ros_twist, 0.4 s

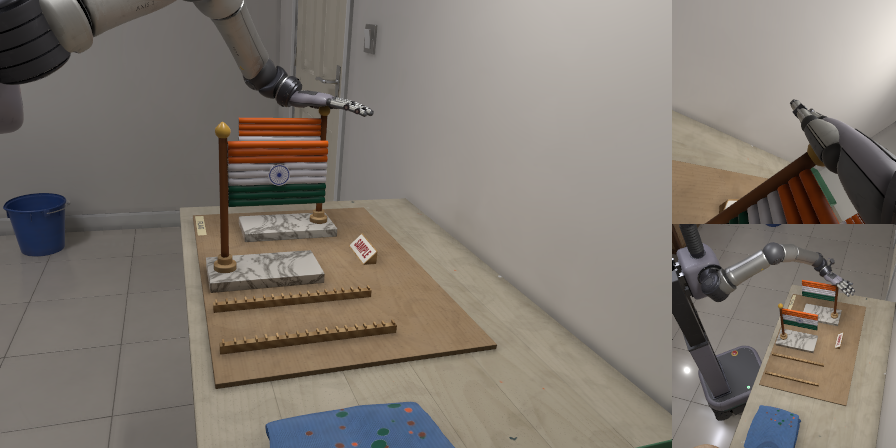R 623 -281 1025, 14 -45 -88, 24 -85 47, 25, tips 47 87 62, 22 121 81, 4 129 86, -15 122 82. Base. Camera -284 -854 1257, 79 49 -37, 54 -84 6

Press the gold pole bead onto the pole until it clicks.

twist: {linear: {x: -0.002, y: 0.000, z: 0.004}, angular: {x: 0.00, y: 0.00, z: 0.00}}
gripper: {position: 0.025}
thumb: {thumb_x: 0.000, thumb_y: 0.000, thumb_z: 0.000}
index: {index_x: 0.000, index_y: 0.000, index_z: 0.000}
middle: {middle_x: 0.000, middle_y: 0.000, middle_z: 0.000}
ring: {ring_x: 0.000, ring_y: 0.000, ring_z: 0.000}
cmd_vel: {linear: {x: 0.000, y: 0.000}, angular: {z: 0.000}}
